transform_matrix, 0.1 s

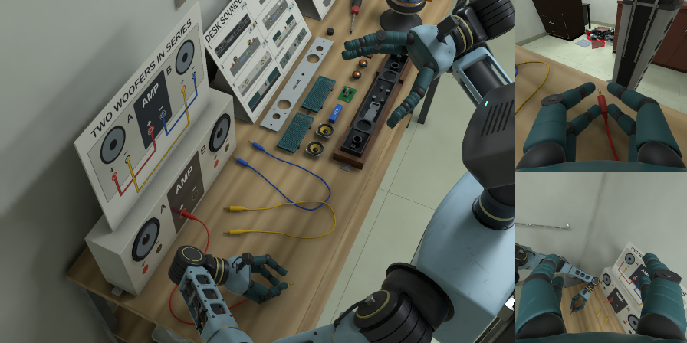R 302 11 617, 35 91 -24, 90 -25 34, 112, tips 19 -66 131, 19 66 131, -19 66 131, -19 -66 131. L 357 161 51, -64 -62 -45, -70 72 0, 15, tips 19 16 131, 19 -16 131, -19 -7 130, -19 16 133. Base. Camera 8 603 1266, 40 -43 -81, -74 -67 -1
right matrix: -0.253 0.904 0.345 0.302 0.333 -0.254 0.908 0.011 0.908 0.345 -0.237 0.617; gripper: 0.112; thumb: 0.019 -0.066 0.131; index: 0.019 0.066 0.131; middle: -0.019 0.066 0.131; ring: -0.019 -0.066 0.131
left matrix: -0.321 -0.697 -0.642 0.357 -0.310 0.718 -0.624 0.161 0.895 -0.001 -0.446 0.051; gripper: 0.015; thumb: 0.019 0.016 0.131; index: 0.019 -0.016 0.131; middle: -0.019 -0.007 0.130; ring: -0.019 0.016 0.133
base: 0.000 0.000 0.000

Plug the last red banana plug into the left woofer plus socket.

right matrix: -0.254 0.903 0.346 0.302 0.333 -0.254 0.908 0.012 0.908 0.346 -0.236 0.617
left matrix: -0.260 -0.795 -0.548 0.365 -0.342 0.607 -0.717 0.168 0.903 0.001 -0.430 0.065; thumb: 0.019 0.016 0.130; index: 0.019 -0.015 0.131; middle: -0.019 0.010 0.121; ring: -0.019 -0.001 0.126
